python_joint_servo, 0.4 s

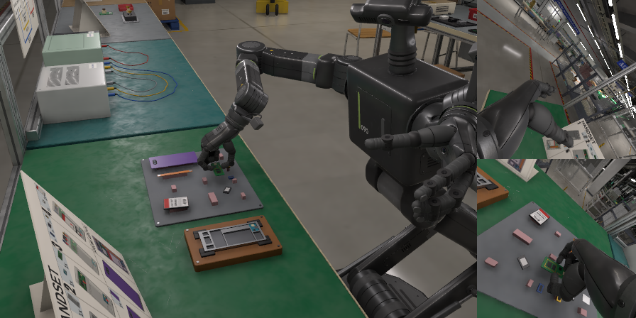R joints 102 49 -96 124 52 -77 81, 489 -156 31, 0 0 -100, 100 0 0, 11, tips 17 28 107, 17 64 108, 6 43 68, -10 41 61, -21 40 55. L joints 17 76 46 133 41 -95 133, 416 495 381, 99 -6 -15, -4 -99 11, 96, tips 15 12 123, 21 -106 124, 4 -106 125, -13 -107 122, -28 -104 102. Torso joints 179. Base. Camera 752 903 665, -26 -84 -48, -96 30 0
right.servo_j([1.778, 0.857, -1.679, 2.172, 0.904, -1.352, 1.417])
right.gripper.move(0.011)
right.move_thumb(0.017, 0.028, 0.107)
right.move_index(0.017, 0.064, 0.108)
right.move_middle(0.006, 0.043, 0.068)
right.move_ring(-0.010, 0.041, 0.061)
right.move_little(-0.021, 0.040, 0.055)
left.servo_j([0.292, 1.322, 0.797, 2.321, 0.720, -1.655, 2.321])
left.gripper.move(0.096)
left.move_thumb(0.015, 0.012, 0.123)
left.move_index(0.021, -0.106, 0.124)
left.move_middle(0.004, -0.106, 0.125)
left.move_ring(-0.013, -0.107, 0.122)
left.move_little(-0.028, -0.104, 0.102)
torso.move(0.179)
base.move(0.000, 0.000, 0.000)

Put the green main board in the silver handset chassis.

right.servo_j([1.772, 0.541, -1.673, 1.991, 0.875, -1.420, 1.530])
right.gripper.move(0.008)
right.move_thumb(0.017, 0.029, 0.106)
right.move_index(0.018, 0.061, 0.107)
right.move_middle(0.006, 0.043, 0.069)
right.move_little(-0.021, 0.040, 0.054)
